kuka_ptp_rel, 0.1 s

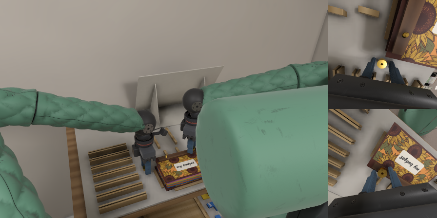R joints 109 49 -111 125 97 -78 -154, 621 -174 77, 0 0 -100, -73 69 0, 33. L joints 112 27 -120 118 99 -64 -6, 637 13 23, 0 0 -100, -100 0 0, 38. Torso joints 529. Base. Camera -32 198 702, 80 -31 -52, -37 -93 -1

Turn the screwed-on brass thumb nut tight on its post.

R: PTP_REL {A1 0.69, A2 -0.14, A3 -0.86, A4 -0.11, A5 0.32, A6 0.60, A7 10.95}
R: GRIP(16.2)
